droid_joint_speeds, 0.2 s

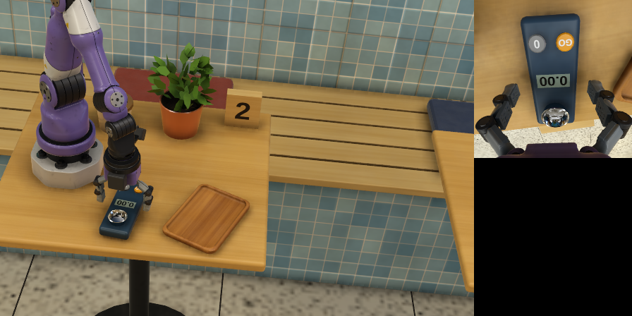R joints 48 6 142 -5 35 -127, 140 -127 27, 1 9 -100, 99 -14 0, 82. Camera 340 -1276 1108, 1 78 -63, 100 5 8

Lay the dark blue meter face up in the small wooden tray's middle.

[-0.01, 0.17, 0.02, 0.01, -0.19, -0.01, 0.00]
